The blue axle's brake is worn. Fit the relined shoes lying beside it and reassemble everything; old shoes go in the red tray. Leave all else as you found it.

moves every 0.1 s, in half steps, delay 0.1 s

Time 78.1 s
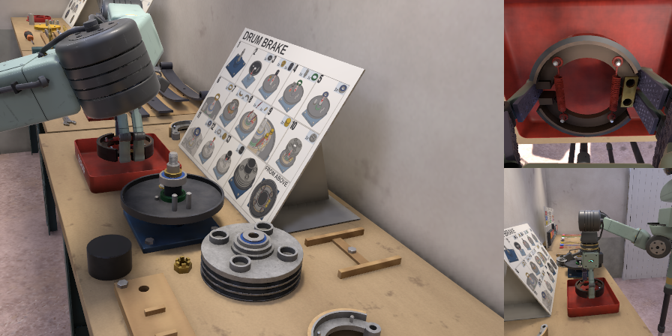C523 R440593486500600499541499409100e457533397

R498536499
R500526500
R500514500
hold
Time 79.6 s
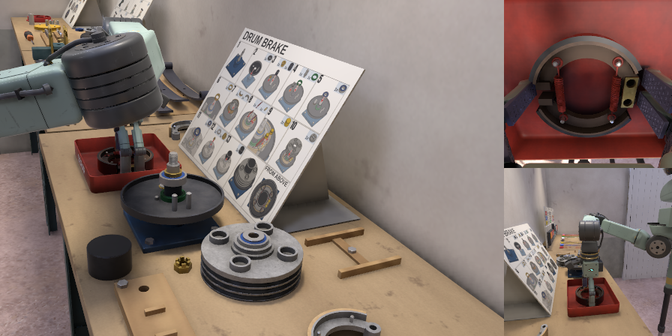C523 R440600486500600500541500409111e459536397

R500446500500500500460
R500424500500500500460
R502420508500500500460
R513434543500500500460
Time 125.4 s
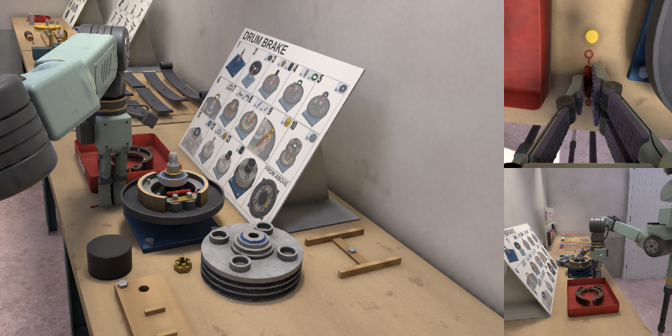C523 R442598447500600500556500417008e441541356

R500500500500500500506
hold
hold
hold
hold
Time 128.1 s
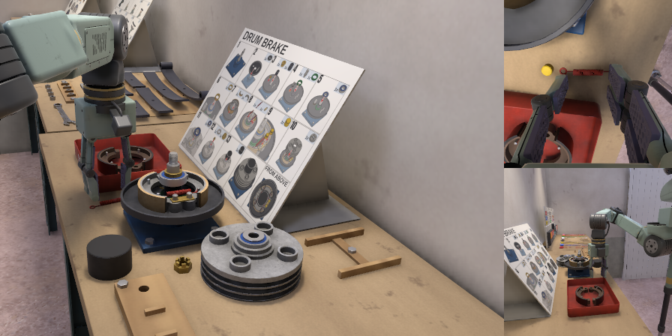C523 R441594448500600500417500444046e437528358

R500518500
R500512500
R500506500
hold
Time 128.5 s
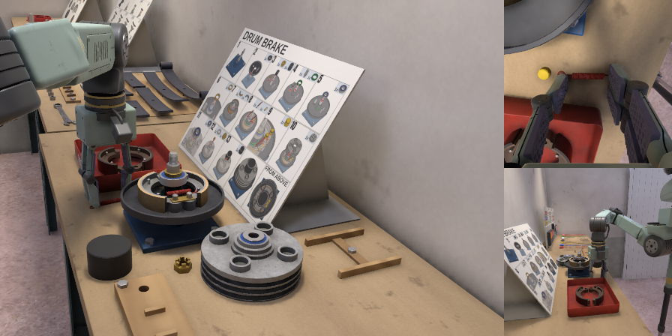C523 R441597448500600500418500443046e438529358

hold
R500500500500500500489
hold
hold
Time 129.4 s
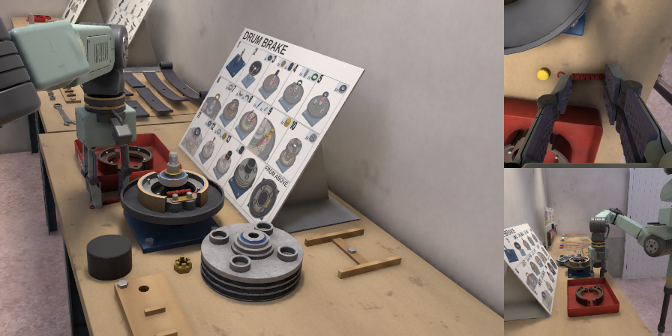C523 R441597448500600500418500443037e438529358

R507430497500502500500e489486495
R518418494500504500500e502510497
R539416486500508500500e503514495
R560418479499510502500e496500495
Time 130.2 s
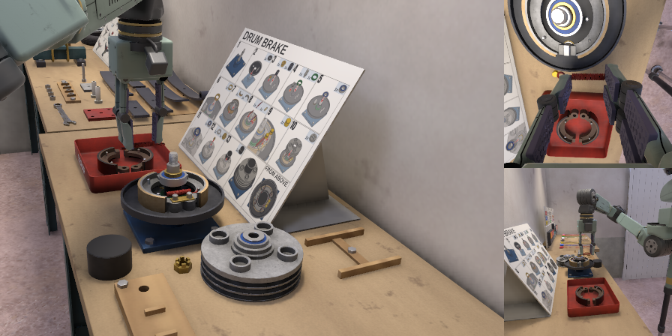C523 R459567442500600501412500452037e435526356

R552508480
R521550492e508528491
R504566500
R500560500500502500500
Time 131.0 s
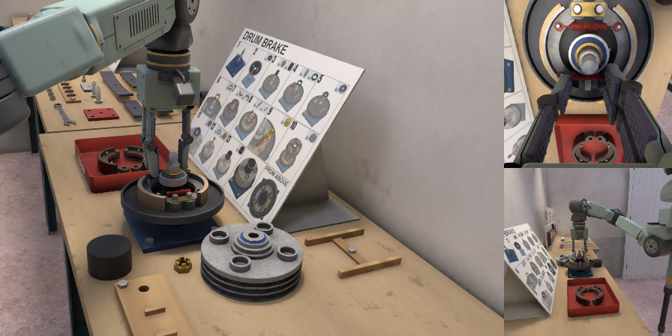C523 R468578438499600500410500456037e436531355

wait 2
R499502502
R499504502499500497500
R499508502
R500508500
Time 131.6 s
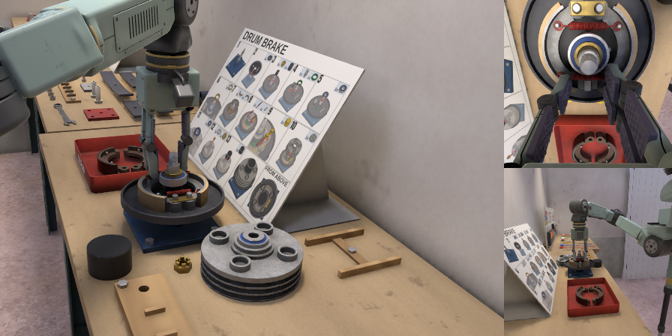C523 R467578438500600500410500456037e436531355

R500506500
hold
hold
hold
R500500500500500500506
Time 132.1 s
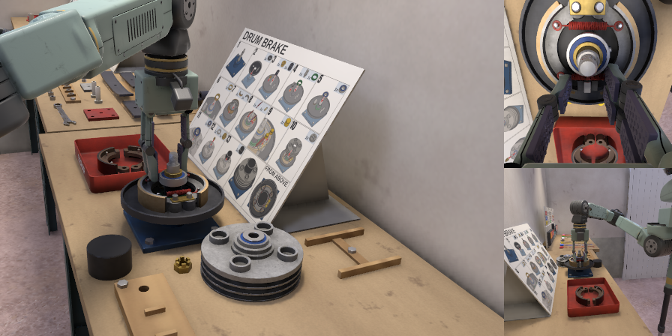C523 R467579438501600500410501456037e436531355

hold
hold
hold
hold
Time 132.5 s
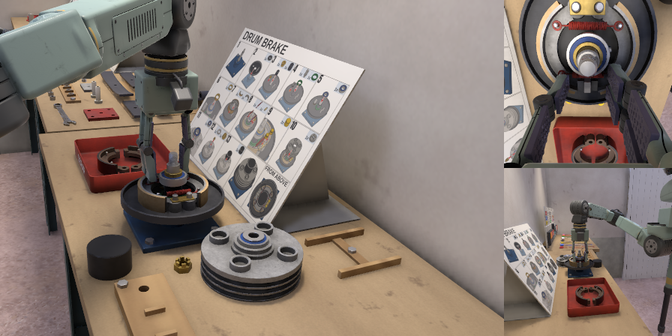C523 R467579438501600500410501456043e436531355

hold
R500478500
R500454500
R500432500
R500430504500498500475e499472516
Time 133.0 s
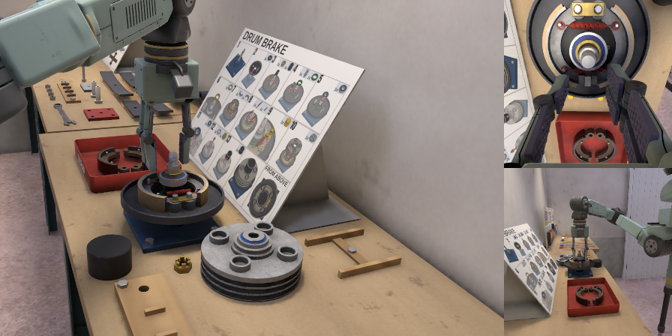C523 R467573438501600500410501456043e436529355

R500450526499496502500e514478530
R501480552499492502500e529486544
R501522571500488500500
R500556575500486500500
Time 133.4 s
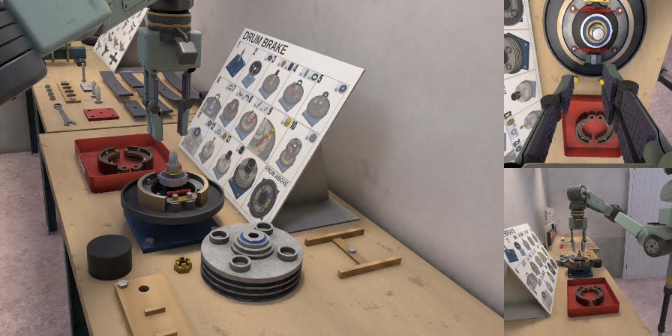C523 R467565446500600500412500452028e438525361

R499578570500486500500
R500584557500488500500
R500584535502492501500
R500576512503496499500e516540501
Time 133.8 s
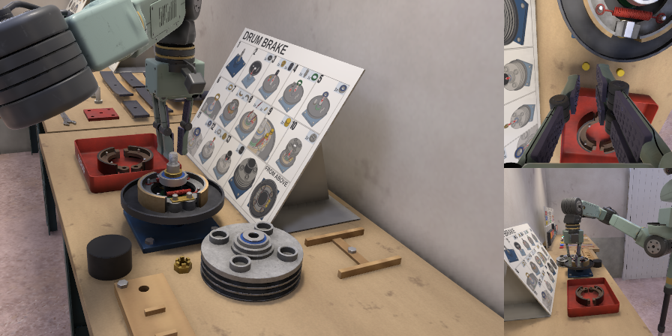C523 R467581459500600499417499444018e446528371

R499566502
R500554500
R500532500
hold
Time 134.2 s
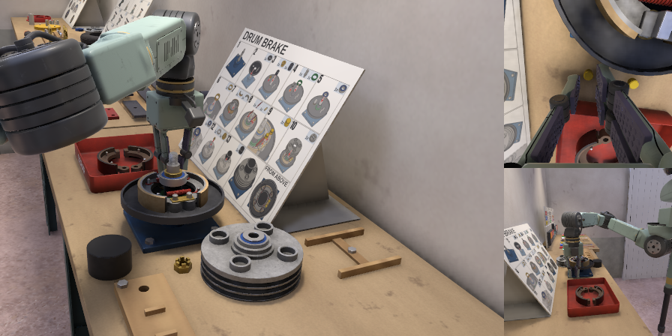C523 R467593460500600500418500443018e449535371

hold
R500500500
R500502500
R501512498
R499522497
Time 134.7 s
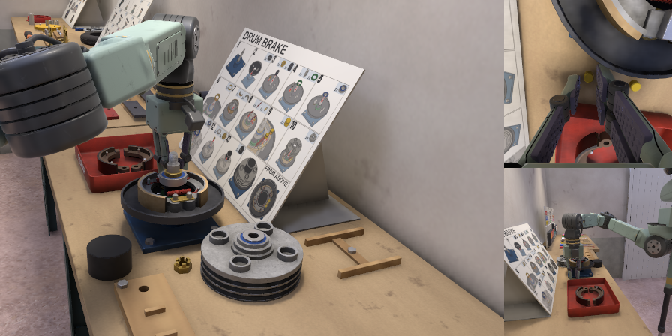C523 R467594460500600500418500443018e449536371

R498520499
R500514500
hold
hold
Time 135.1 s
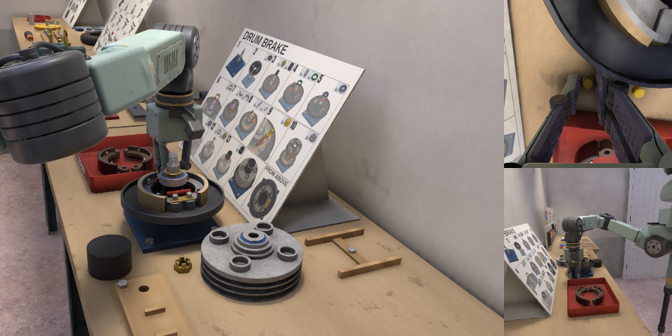C523 R467598459500600500418500443018e450537371

hold
R500500500500500500490
hold
hold
hold
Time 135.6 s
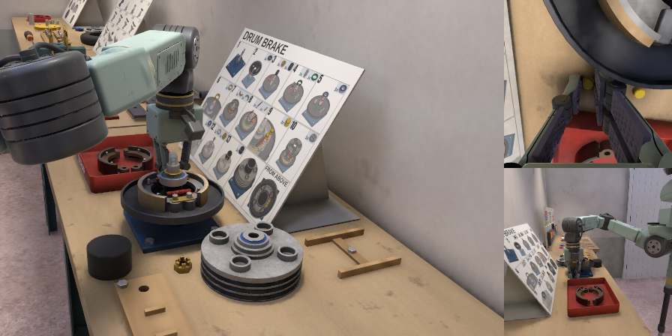C523 R467598459500600500418500443012e450537370

hold
hold
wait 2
R500476500
R500450500
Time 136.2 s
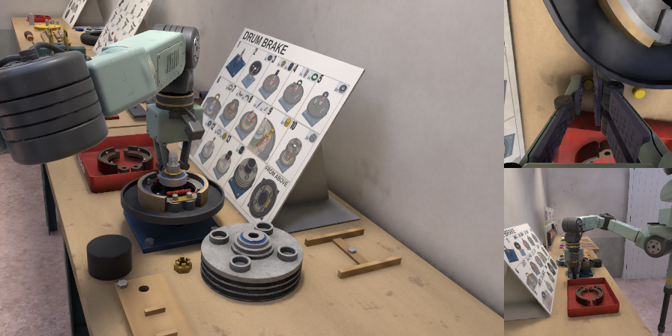C523 R467598459500600500418500443011e450537371

R500426500
R500420496499494502500
R505414480499462502500e491486492
R512416458500424500500e490506478
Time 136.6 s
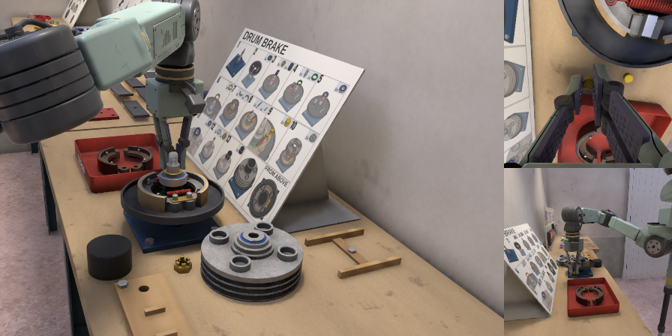C523 R467585459500600500418500442011e448531371

R519424434500398500500e487522464
R524436419500390500500e486530458
R527448411500392500500e481526458
R528456409498394499500e469504455
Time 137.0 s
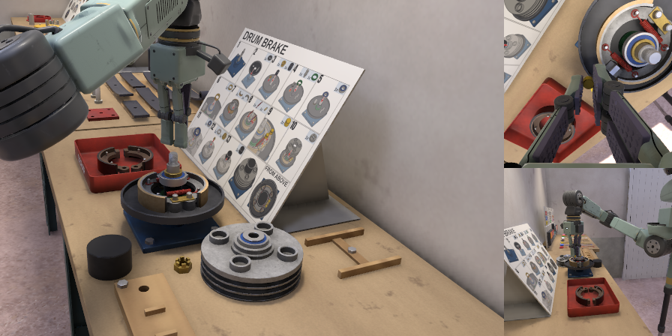C523 R471569447500600501470501405011e445535364

R527472406498394499500e462502451
R527486406498398499500e461504452
R522518431499418502500e467510458
R511552462498442499500e469502467
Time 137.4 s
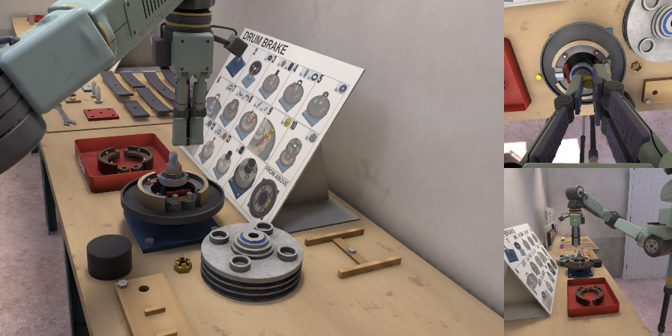C523 R477562428500600501543500410011e438536354

R503570488498468499500e469488474
R500568496e468470483
R501548498500498500500e479474492
R500526500
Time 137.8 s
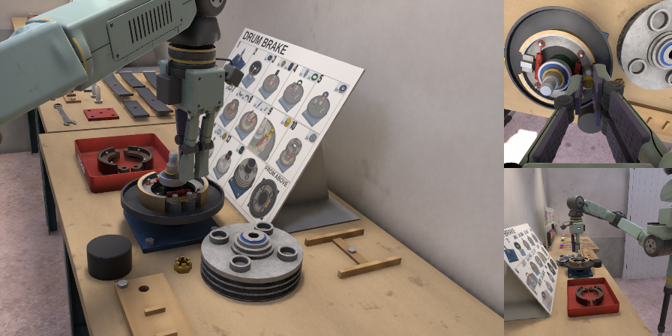C523 R478574423500600500566500425011e432534349

R500510500
hold
R500500500
hold
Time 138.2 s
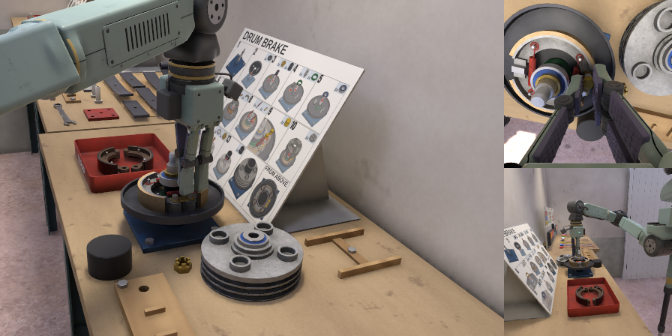C523 R478578423500600500566500425011e430533348

hold
R500502500
R500506500
R500510500
R500510500
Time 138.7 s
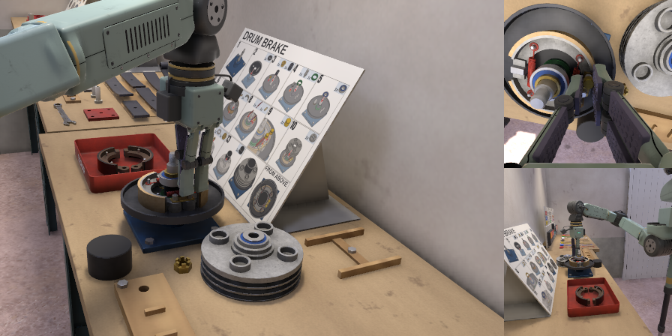C523 R478579423500600500566500425011e430534348

hold
R500504500
hold
hold
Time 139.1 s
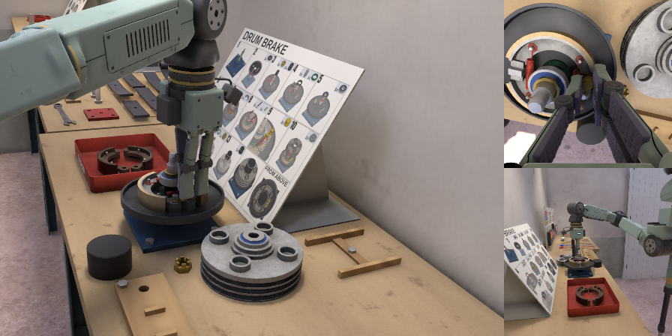C523 R478580423500600500566500425011e431534348

R500500500500500500504
hold
hold
hold
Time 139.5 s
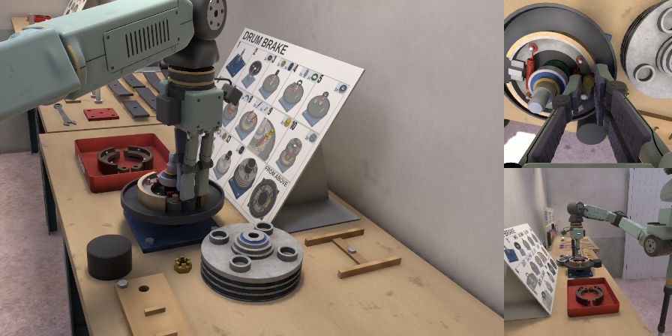C523 R478580423500600500566500425015e431534348

R507488493
R511480486
R511488486
R508508491
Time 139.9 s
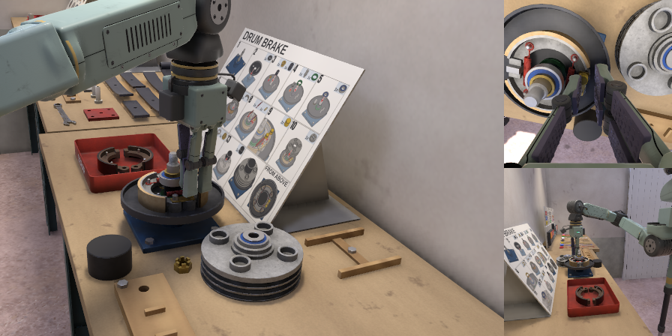C523 R480577421500600500566500425015e430534348

R506516494
R501516498
hold
hold
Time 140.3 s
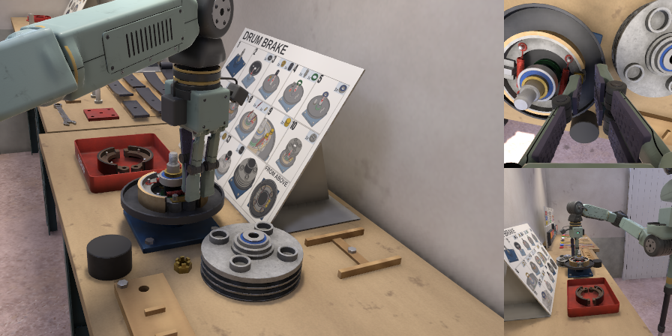C523 R480579420500600500566500425015e430535347

R501510498
hold
R501506498499500502504
R501486498
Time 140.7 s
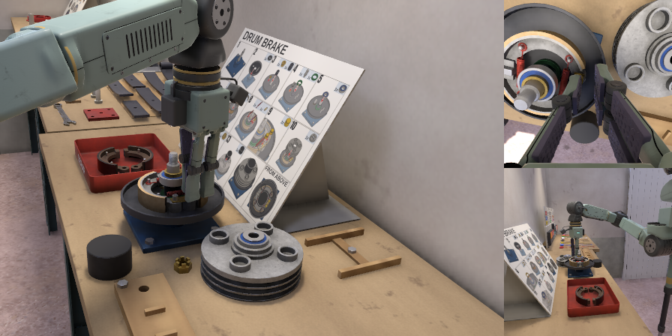C523 R480579420500600501566500425015e430535347

R499458502498502499500
R491424511499508497500
R481408523500512500500
R462434547500514500500
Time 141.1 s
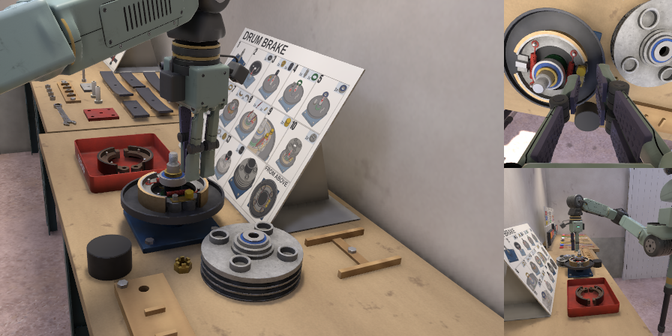C523 R479568422500600500563500422019e430530349

R442476570500516500500
R432506583499516502500
R431522584499516502500e528494534
R434540579500516500500e539516531
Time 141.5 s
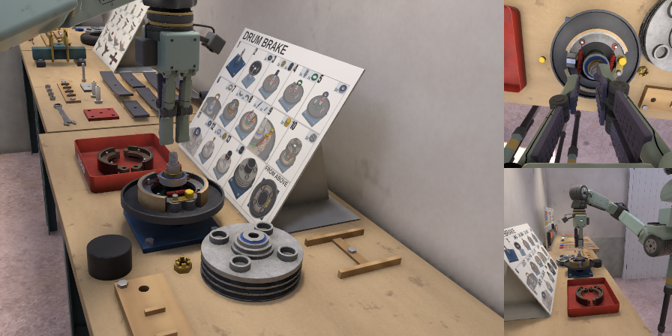C523 R469563434500600500555500417019e430522355

R438554574502514501500e538516533
R446570565502514501500e540526530
R455582554502514501500e546544528
R473584533502510501500e535548515
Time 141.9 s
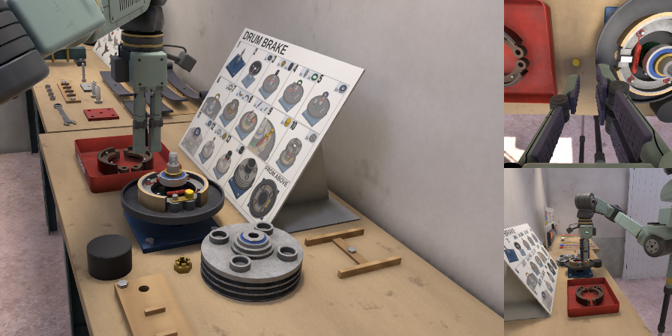C523 R455576451500600499545499411019e438524362

R490578513502506501500
R497568501
R500556500
R500532500
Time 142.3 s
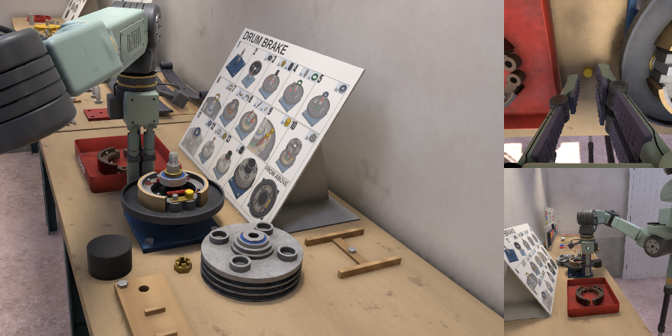C523 R453591453500600500541500409019e444532364

R500512500
hold
hold
R501510498
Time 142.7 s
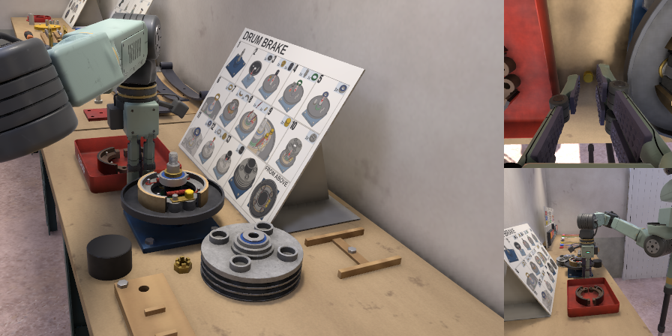C523 R453594453500600500541500409019e444534363

R501522498
R500522500
R500514500
hold
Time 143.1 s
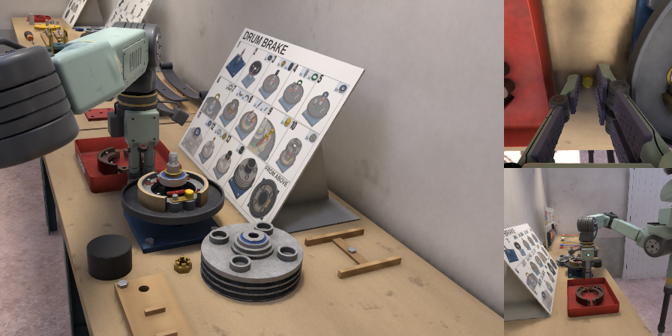C523 R453597453500600500541500409019e444536363

hold
hold
R502500501498500499490
hold
R500500500500500500500
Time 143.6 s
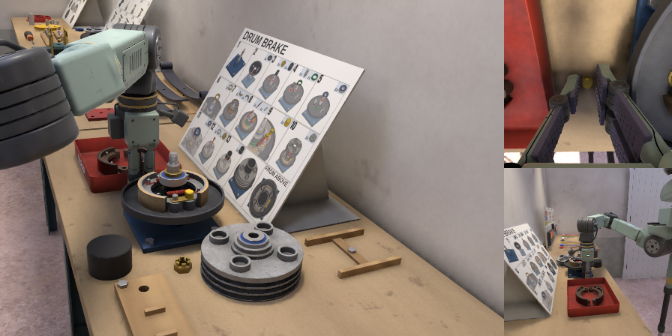C523 R453598453500600500541500409019e445536363

hold
hold
hold
R500500500500500500497
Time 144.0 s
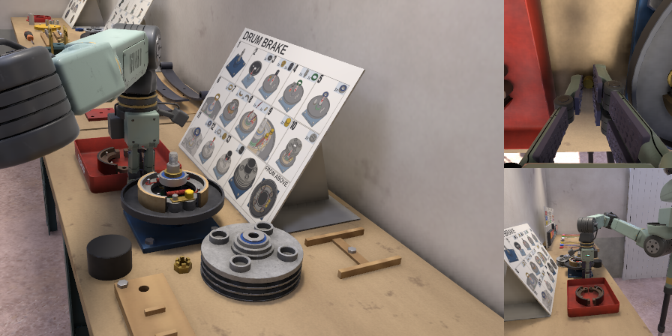C523 R453598453500600500541500409011e445536363

hold
hold
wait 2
R500476500
R500450500
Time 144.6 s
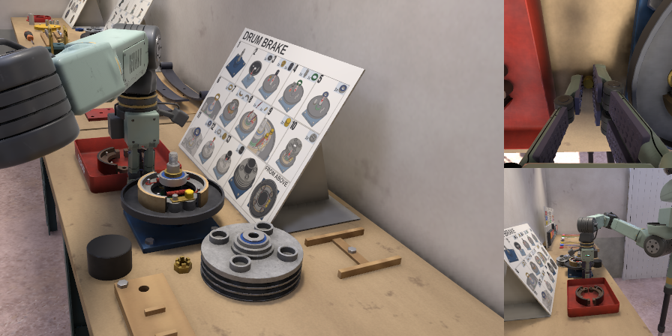C523 R453598453500600500541500409011e445536363

R500428500
R501420498
R511412483500504500500
R522410464500510500500
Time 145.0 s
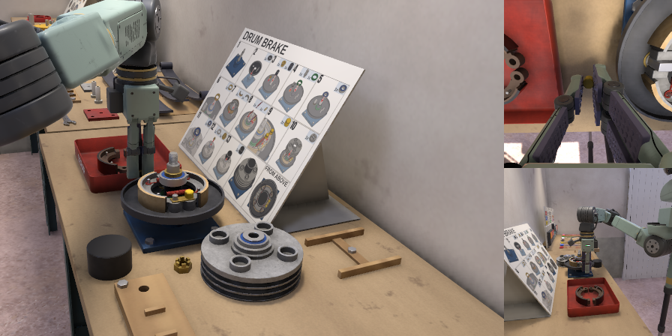C523 R453585453500600500541500409011e442530363

R535418444499514502500e468484468
R544430429499514502500
R553444415499514502500
R555456412500514500500
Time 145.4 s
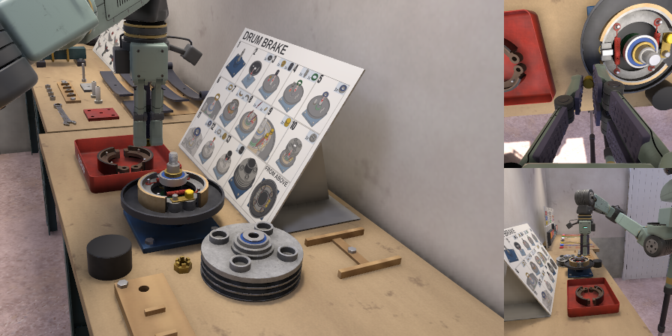C523 R460567442500600500533500406011e436526357

R558474406500516500500
R554498413498514499500
R538534439498510499500
R517562473498506499500
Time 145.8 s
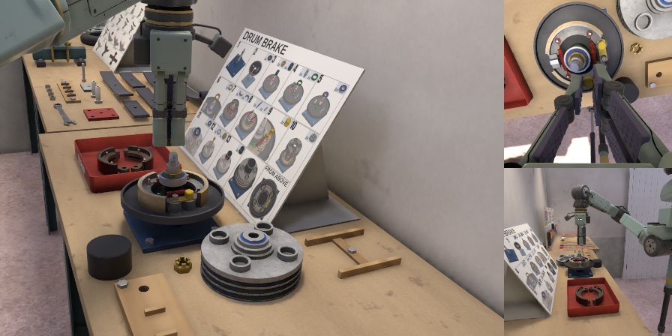C523 R471562424500600501523501403011e428528349

R504572493
R500564500
R500540500
R500522500
